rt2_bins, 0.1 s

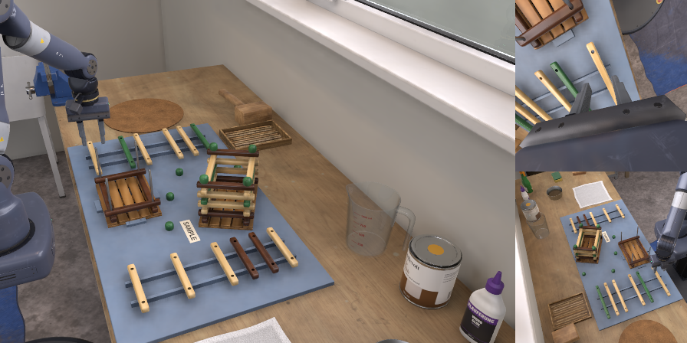R 333 264 105, 0 0 -100, -99 14 0, 40. Base. Camera 237 -1071 794, 36 77 -53, 91 -41 2

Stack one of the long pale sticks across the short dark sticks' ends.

0 127 132 127 129 128 135 163 128 128 128
